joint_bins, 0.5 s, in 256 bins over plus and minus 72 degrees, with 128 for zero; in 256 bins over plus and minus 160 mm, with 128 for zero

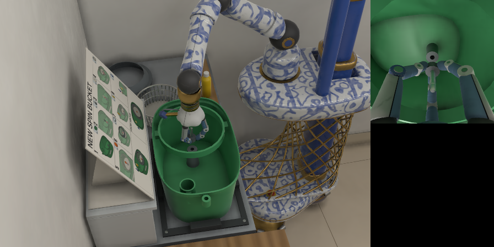R joints -1 48 58 90 -44 67 -165, 460 313 144, 0 0 -100, -60 -80 0, 21, tips 0 -18 145, 16 10 146, -16 9 146. Torso joints 529. Base. Camera 592 1432 1386, -7 -69 -72, -99 14 -4

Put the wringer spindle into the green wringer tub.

127 131 125 130 125 124 130 11 128 128 128 129 127 128 128 128 128 128 128 128 128
